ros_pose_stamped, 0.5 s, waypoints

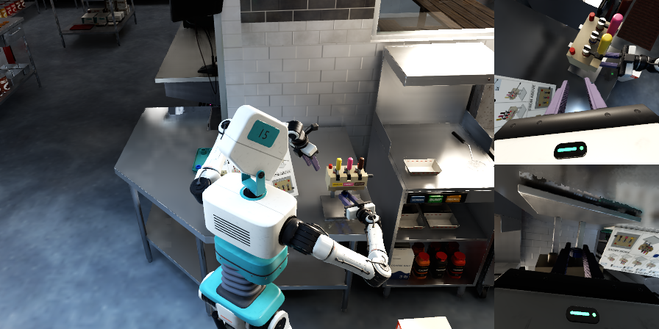R 620 -124 89, 58 80 -17, -81 59 0, 30. L 517 0 279, 44 -13 -89, -28 -96 0, 40. Base. Camera -924 -775 1397, 64 52 -56, 61 -79 -4
right_pose: {position: {x: 0.6197, y: -0.1236, z: 0.0887}, orientation: {x: -0.347, y: 0.681, z: 0.293, w: 0.575}}
right_gripper: {position: 0.0297}
left_pose: {position: {x: 0.5168, y: -0.0004, z: 0.2788}, orientation: {x: 0.961, y: -0.139, z: 0.236, w: 0.036}}
left_gripper: {position: 0.0403}
base: {forward: 0.0000, left: 0.0000, turn_left: 0.000}

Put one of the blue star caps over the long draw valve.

right_pose: {position: {x: 0.6360, y: -0.1150, z: 0.0886}, orientation: {x: -0.341, y: 0.687, z: 0.282, w: 0.576}}
right_gripper: {position: 0.0001}
left_pose: {position: {x: 0.5495, y: 0.1051, z: 0.3361}, orientation: {x: 0.968, y: -0.097, z: 0.231, w: 0.025}}
base: {forward: -0.0001, left: 0.0000, turn_left: 0.000}
